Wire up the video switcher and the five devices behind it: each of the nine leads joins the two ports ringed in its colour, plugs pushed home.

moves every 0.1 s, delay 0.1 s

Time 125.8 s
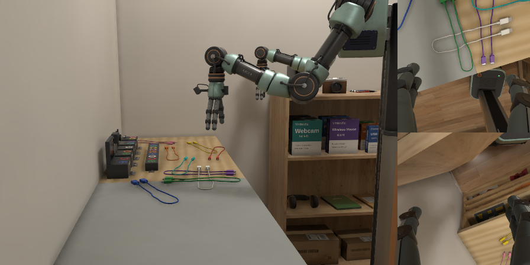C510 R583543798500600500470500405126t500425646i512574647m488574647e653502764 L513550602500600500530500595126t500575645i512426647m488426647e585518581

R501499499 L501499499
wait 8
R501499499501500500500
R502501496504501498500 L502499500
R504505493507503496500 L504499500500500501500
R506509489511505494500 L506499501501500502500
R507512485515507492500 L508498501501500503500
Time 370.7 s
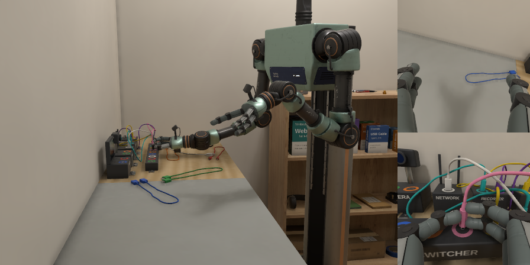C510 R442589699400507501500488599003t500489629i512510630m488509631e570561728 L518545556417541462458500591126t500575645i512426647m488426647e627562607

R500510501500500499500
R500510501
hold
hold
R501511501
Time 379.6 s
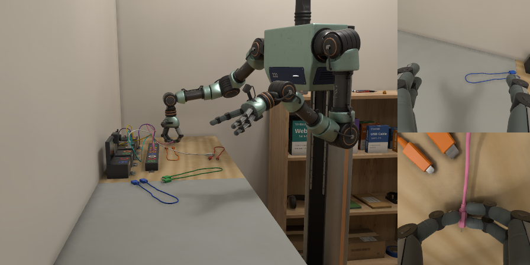C510 R462600766504600508412500548006t500487629i512511630m488509631e537527769 L518545556417541462458500591126t500575645i512426647m488426647e628562607

hold
hold
R501490499502501501500t500509496i500493497m500492496
R501479498505503503500t500516490i500487493m500487492
R500468497508506506500t500520486i500484490m500483489
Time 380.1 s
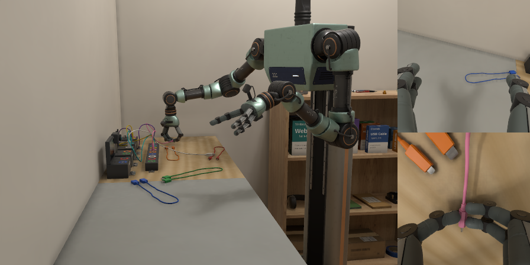C510 R462597766503599511413497550004t500488629i512510630m488509631e538525771 L518545556417541462458500591126t500575645i512426647m488426647e628562607

R498460494510509509500m500482489
R492454490510512516500t500519486i500484490m500482489
R484452485510513523500
R475460483505513528500i500483490
R467470483498511531500
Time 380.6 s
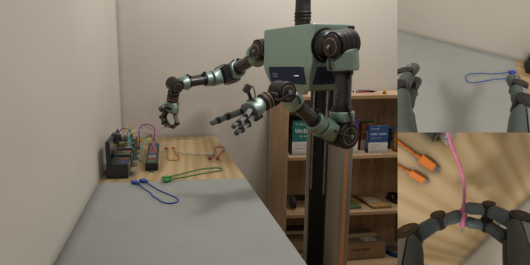C510 R454575761474592529432462563003t500489629i512509630m488509630e539509780 L518545556417541462458500591126t500575645i512426647m488426647e628562607

R461482485491508531500
R457489487486505531500
R457497490482502530500t500520485
R459500493479499528500
R463504495478498526500
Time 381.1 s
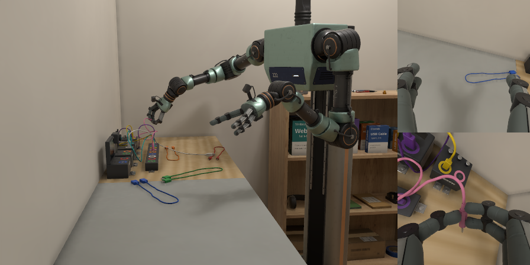C510 R431570754432572511462452579003t500489629i512509630m488509631e540507781 L518545556417541462458500591126t500575645i512426647m488426647e627562607

R467506497478497525500
R472509499478497525500
R477511501478498524500
R480513501479500524500
R482514501481501523500
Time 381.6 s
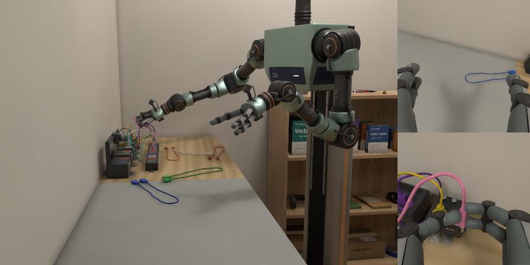C510 R416573753408536486475473593003t500489629i512509630m488509631e545527772 L518545557417541462458500591126t500575645i512426647m488426647e628562607

R487515499484501520500
R491512498488501515500
R494508498492501511500
R497504498495501507500
R500502499
